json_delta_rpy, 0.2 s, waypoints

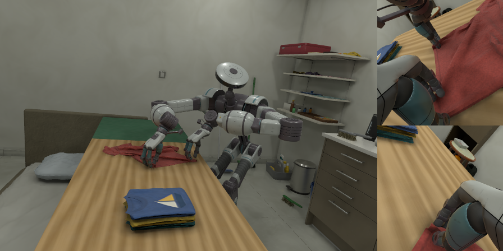R 935 65 21, 2 0 -100, 100 1 2, 8, tips 21 44 153, 30 72 155, 6 74 154. L 674 122 35, 3 0 -100, -100 1 -3, 34, tips 21 -31 153, 30 -85 154, 6 -85 154. Base. Camera 1806 1047 551, -74 -64 -22, -67 73 11

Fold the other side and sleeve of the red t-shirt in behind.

{"right": {"position": {"x": -1.2, "y": 0.7, "z": -1.1}, "rotation": {"roll": 0.1, "pitch": -0.4, "yaw": 0.0}, "grip": 0.01, "thumb": {"thumb_x": -0.1, "thumb_y": 3.0, "thumb_z": 0.0}, "index": {"index_x": 0.0, "index_y": -5.0, "index_z": 0.0}, "middle": {"middle_x": 0.0, "middle_y": -5.1, "middle_z": 0.0}}, "left": {"position": {"x": 0.2, "y": 0.0, "z": -0.2}, "thumb": {"thumb_x": 0.2, "thumb_y": -0.2, "thumb_z": 0.0}, "index": {"index_x": 0.0, "index_y": -0.1, "index_z": 0.0}, "middle": {"middle_x": 0.0, "middle_y": 0.2, "middle_z": -0.1}}, "base": {"forward": 0.1, "left": 0.1, "turn_left": 0.0}}
